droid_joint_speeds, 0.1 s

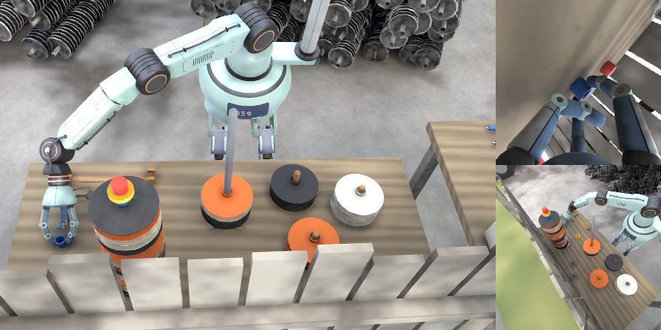R joints 58 77 44 -100 -51 70, 504 -575 15, 80 2 -61, 61 0 80, 35, tips 0 28 102, 22 10 149, -22 11 150. Torso joints 193. Base. Camera 1224 -177 1335, -59 10 -80, 7 99 7

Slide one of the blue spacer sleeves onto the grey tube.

[0.01, -0.18, 0.21, 0.02, 0.00, -0.04, 0.86, 0.000, 0.000, 0.000, 0.000, 0.000, 0.000, 0.000, 0.000, 0.000, 0.000, 0.000, 0.000, 0.00]
